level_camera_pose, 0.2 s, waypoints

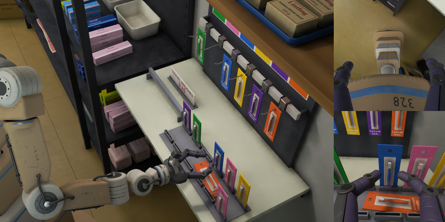R 132 1020 739, 87 17 46, 47 0 -88, 28, tips 0 -22 146, 0 22 147. L -471 687 1048, 0 100 0, 89 0 -45, 126, tips 0 75 146, 0 -74 147. Base. Camera 1124, 1 73 68, 100 -1 0
R533755435587517546547500412028t500500500i500500500 L382672512500600500589500455126t500500500i500500500 B500500500

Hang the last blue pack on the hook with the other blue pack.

R535756436587517546547500412028
